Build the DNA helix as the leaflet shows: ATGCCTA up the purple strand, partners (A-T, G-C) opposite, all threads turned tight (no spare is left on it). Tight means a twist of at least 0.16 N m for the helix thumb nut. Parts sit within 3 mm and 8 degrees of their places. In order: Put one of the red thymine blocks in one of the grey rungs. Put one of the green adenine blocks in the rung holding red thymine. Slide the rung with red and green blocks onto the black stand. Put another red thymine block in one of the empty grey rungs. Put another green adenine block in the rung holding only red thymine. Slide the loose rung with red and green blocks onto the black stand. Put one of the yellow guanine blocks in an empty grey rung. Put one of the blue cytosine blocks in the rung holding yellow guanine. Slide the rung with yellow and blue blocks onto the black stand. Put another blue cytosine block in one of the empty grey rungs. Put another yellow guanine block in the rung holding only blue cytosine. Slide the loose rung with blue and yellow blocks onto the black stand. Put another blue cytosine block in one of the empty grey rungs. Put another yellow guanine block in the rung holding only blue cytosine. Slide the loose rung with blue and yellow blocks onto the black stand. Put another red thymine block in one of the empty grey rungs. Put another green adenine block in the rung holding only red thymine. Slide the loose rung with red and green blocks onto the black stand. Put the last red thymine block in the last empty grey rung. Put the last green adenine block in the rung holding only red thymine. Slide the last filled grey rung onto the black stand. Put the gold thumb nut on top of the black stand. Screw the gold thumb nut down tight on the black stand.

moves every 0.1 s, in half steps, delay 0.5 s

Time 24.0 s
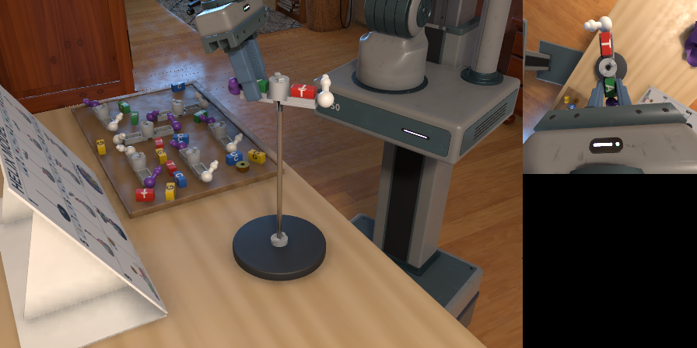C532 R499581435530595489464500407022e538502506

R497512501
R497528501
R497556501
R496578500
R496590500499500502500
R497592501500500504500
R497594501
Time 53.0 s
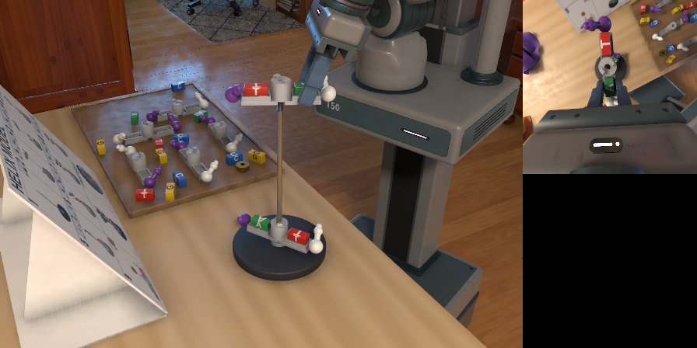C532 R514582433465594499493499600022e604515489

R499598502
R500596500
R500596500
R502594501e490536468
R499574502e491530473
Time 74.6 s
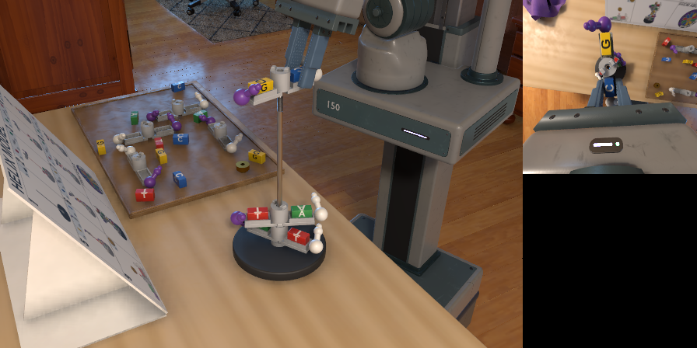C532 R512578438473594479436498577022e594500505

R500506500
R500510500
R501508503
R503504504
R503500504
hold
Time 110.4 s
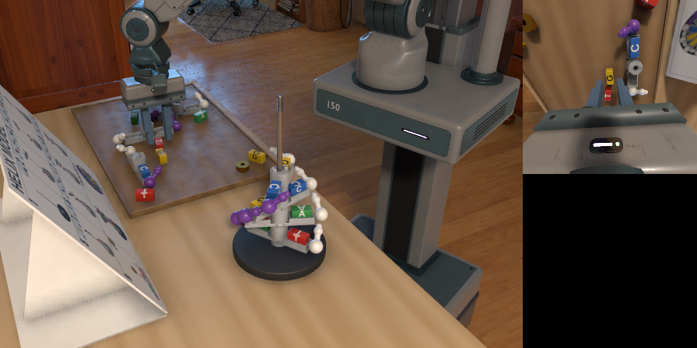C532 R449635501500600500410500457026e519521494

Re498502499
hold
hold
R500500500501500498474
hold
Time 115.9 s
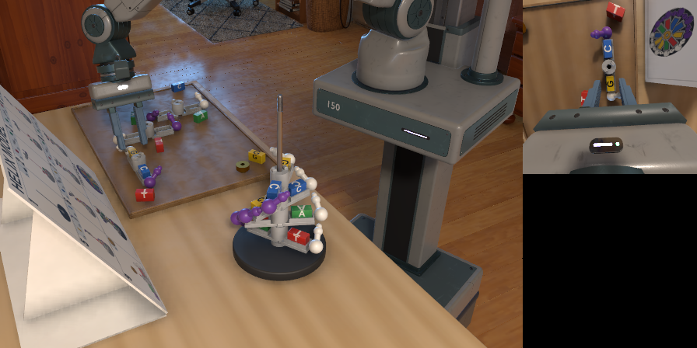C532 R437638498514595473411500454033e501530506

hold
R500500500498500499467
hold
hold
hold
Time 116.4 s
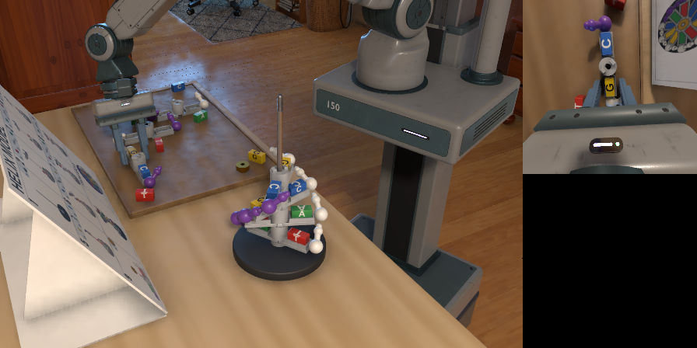C532 R437645498514595473411500454033e498534506

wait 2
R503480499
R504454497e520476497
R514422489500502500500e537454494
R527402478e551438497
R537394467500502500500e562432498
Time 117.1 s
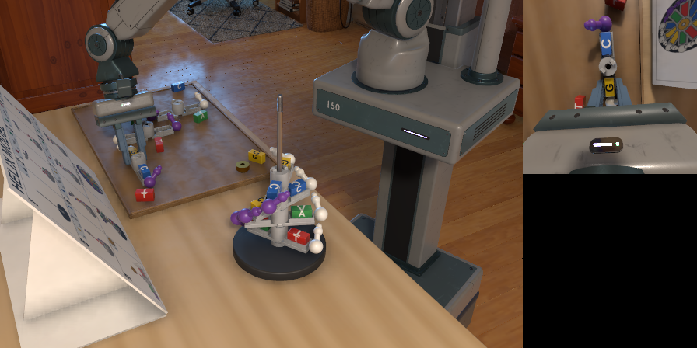C532 R437645498514595473411500454022e498534506

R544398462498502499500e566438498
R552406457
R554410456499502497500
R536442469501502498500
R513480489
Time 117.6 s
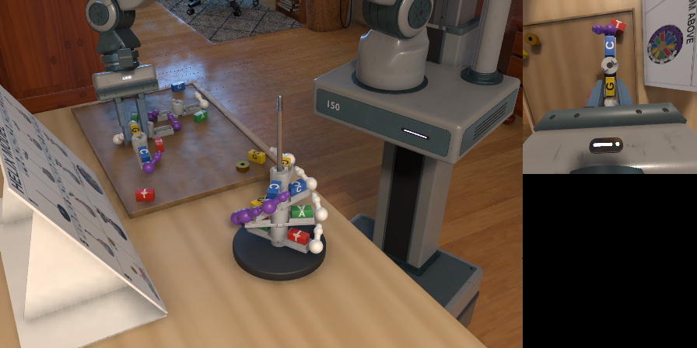C532 R441628495514595472411500455024e505525506

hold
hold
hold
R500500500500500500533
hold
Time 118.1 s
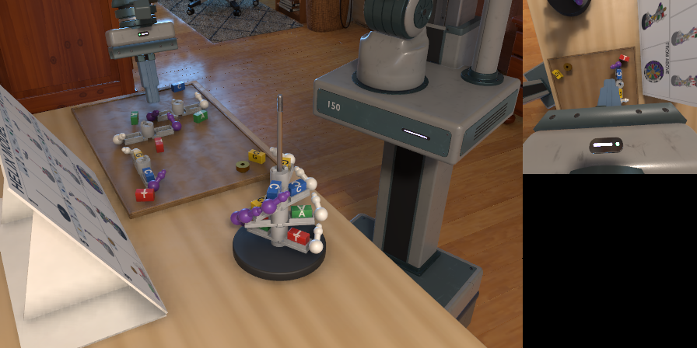C532 R452607485513595472410500457000e522510506

hold
hold
hold
hold
R492516507
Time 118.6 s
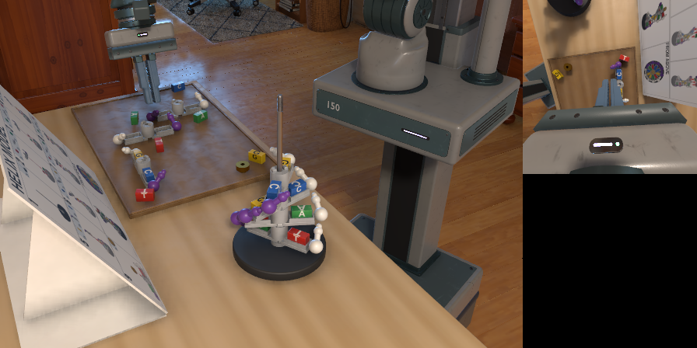C532 R452607485514595472410500457019e522510506

R481538515
R469564525
R461582532502502501500
R458590532
R462586530e446556495
R473566522
R484542514
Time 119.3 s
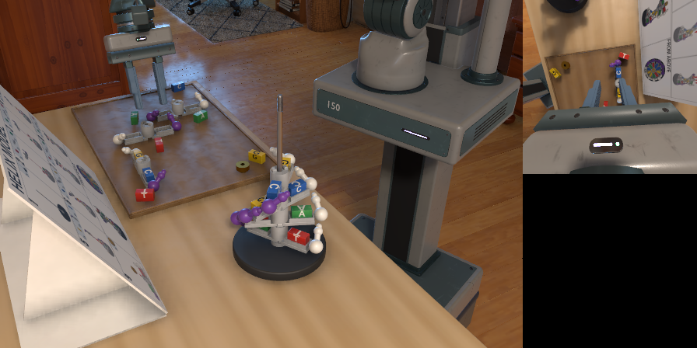C532 R450611487514595472410500457033e520512506

R495520506
hold
hold
hold
R500500500
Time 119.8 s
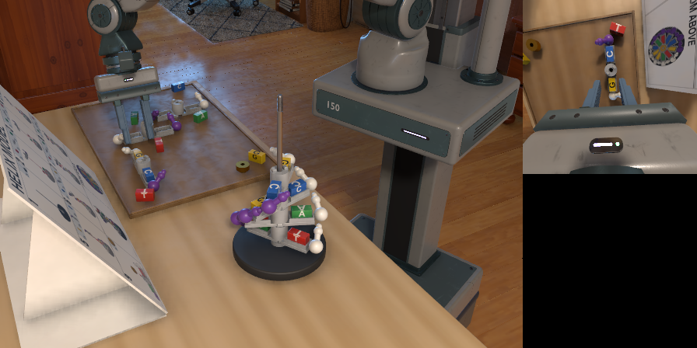C532 R441632494514595473409501458033e506525505

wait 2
R500520500
R500540500
R500544500
R500536500
R500524500
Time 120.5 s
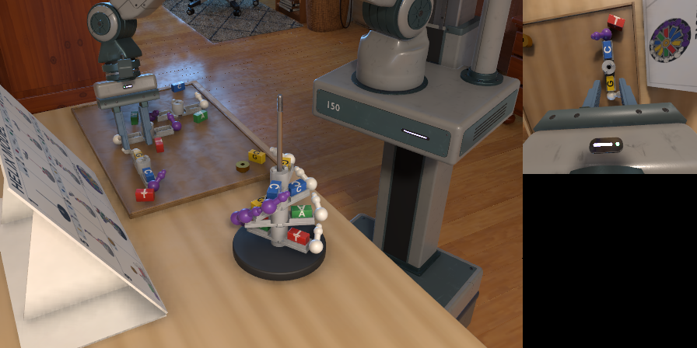C532 R440635495513595473409501458033e504527505

R498516499501500503500
hold
R502502501500500500500
hold
R499500502500500500467
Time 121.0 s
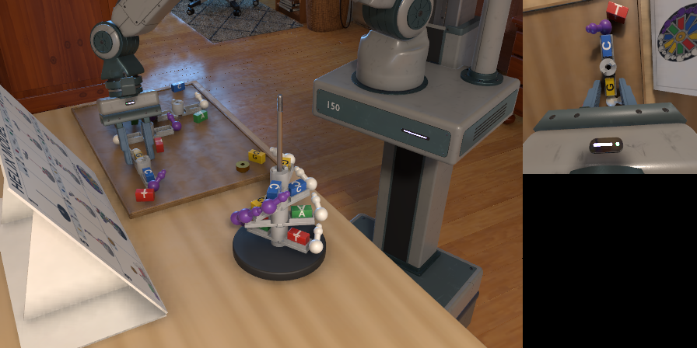C532 R440644495514595473409501458033e501531505

hold
R500500500
hold
hold
hold
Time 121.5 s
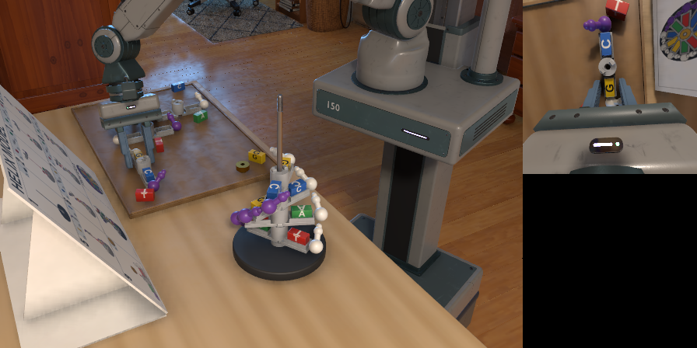C532 R440645495513595473409500458030e500532505

R501476498
R505448496e524472497
R515414488e543450495
R528394476e557436498
R540386467500502500500e569430502
R548390460e574434505
R555394454e576438506
R560400450499502497500e575444507
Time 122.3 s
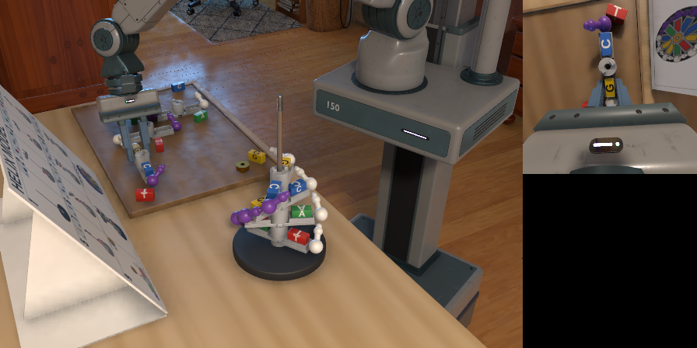C532 R440640495513595473409500458022e503529505

R564406446e575450512
R568410443e575454516
R573416439498500499500e573458520
R576424436498502499500e570462521
R581432432
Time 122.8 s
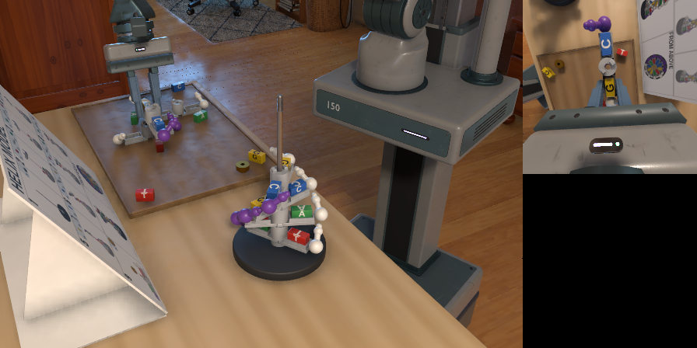C532 R451611485511596473409499459022e521511505

R584438429
R588450426498502499500
R592462424
R594478423
R588492426
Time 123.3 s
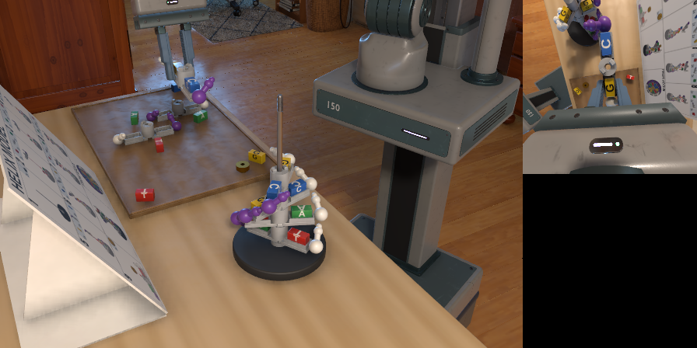C532 R469588469511595472408499461022e542499510

R567502445499500497500e525500491
R542504463
R520504483
R505502496
hold
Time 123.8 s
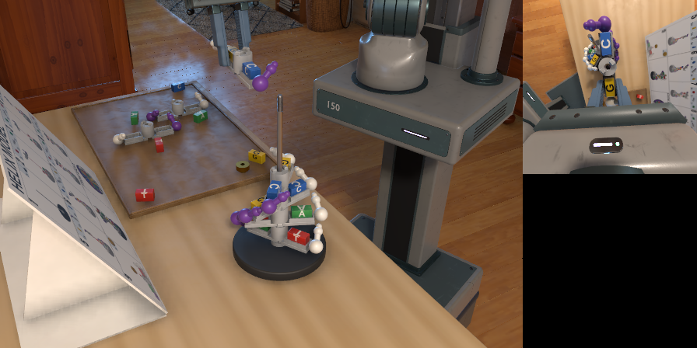C532 R493576449511595471408499462022e555493515

hold
hold
R500506500499502502500
R497512501
R499516502
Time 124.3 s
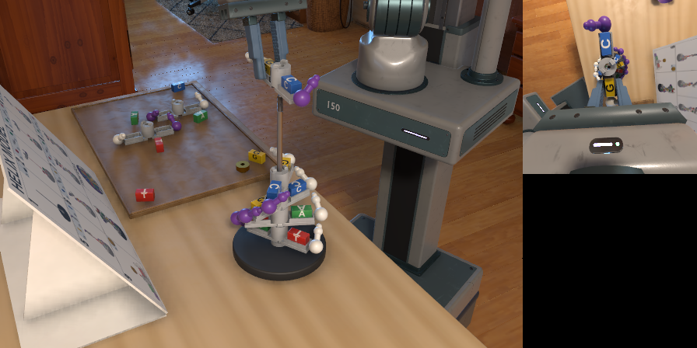C532 R504576440512595470408500462022e559493514

R499516502
R500510500
hold
hold
hold
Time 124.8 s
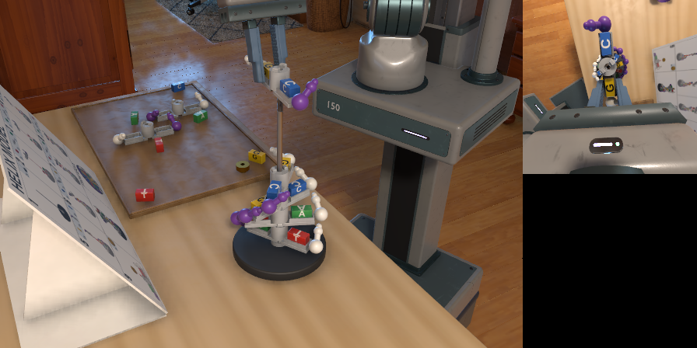C532 R503578440511595470407499463022e559493514

R500504500
R500508500
R499508502
R497504505
hold
hold
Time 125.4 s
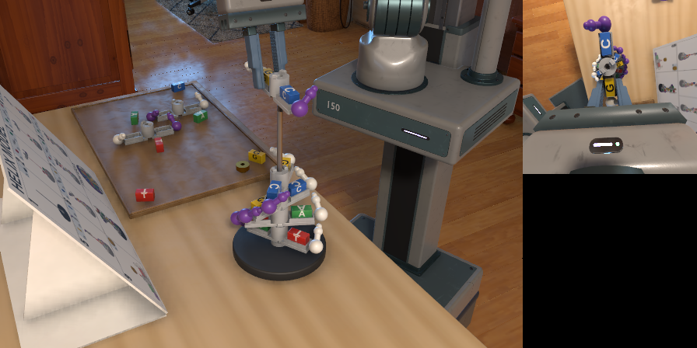C532 R503580440511595470407499463022e559494513

R498512504
R499528502
R499552502
R499570502
R499584502
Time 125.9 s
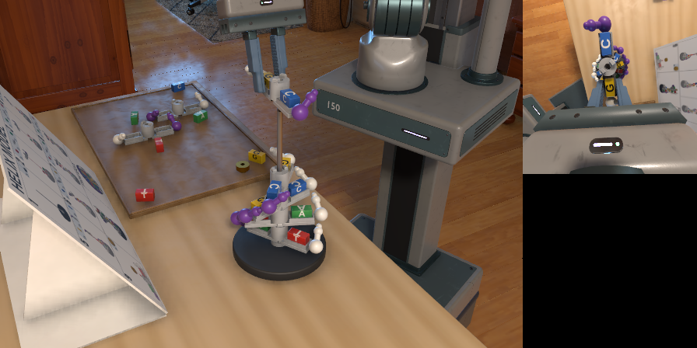C532 R503582440511595470407499463022e559494513

R500584500504500502500
R500566500
R500544500e496514473
R500526500
R500518500
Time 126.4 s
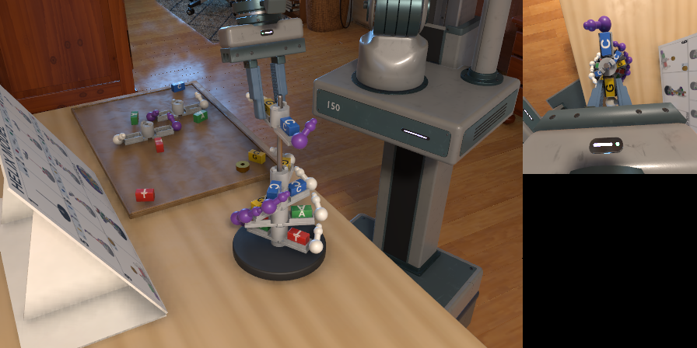C532 R504594440511595470407499462022e557496509

R499512502
R499508502
R500504500
hold
hold
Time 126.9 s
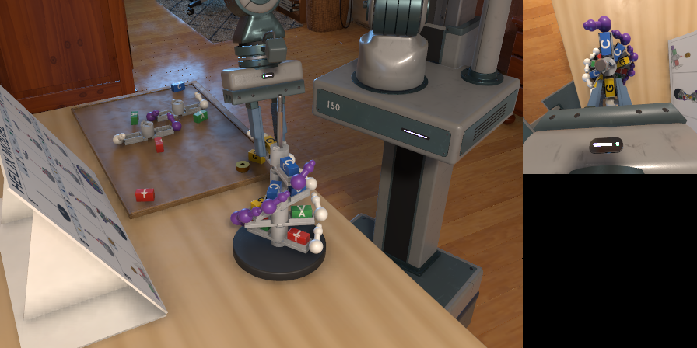C532 R504608440510595472407499462022e555500501

R500502500502500501511
hold
R500500500500500500500
hold
hold
hold
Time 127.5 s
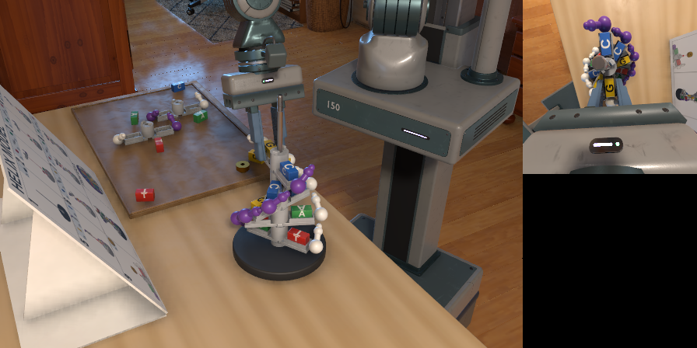C532 R504609440510595471407499462022e554500500

R500478500
R498454504500500500493
R485432524502502501500
R469428547504502502500
R448458570505502503500
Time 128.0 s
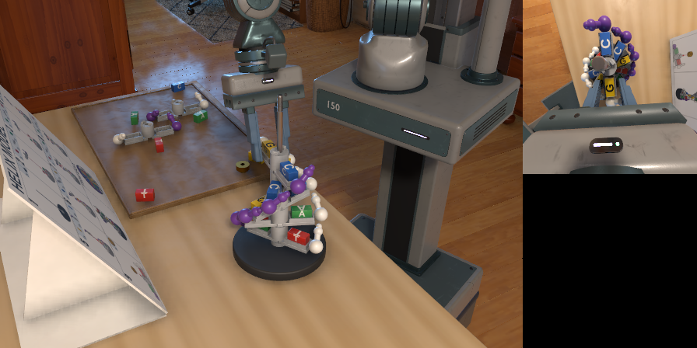C532 R503609440510595472407499463033e554501500

R432498587508502502500
R428526591510504503500e474508498
R429538589512504504500
R431548586513504505500
R429554585513504505500
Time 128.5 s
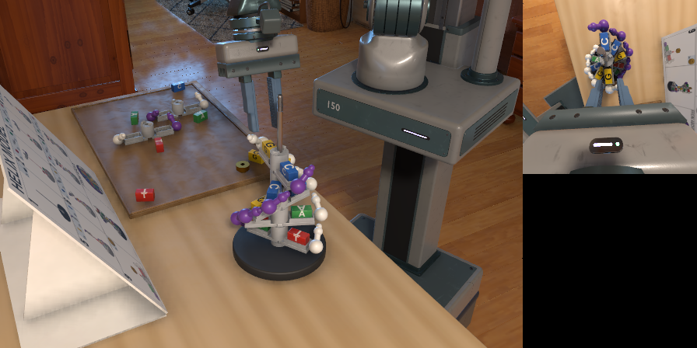C532 R500597445509596473407499463026e556496508

R429556585513504505500
R432556584512504504500e449530473
R433558580512504504500
R433562580513504505500
R433562580511504506500
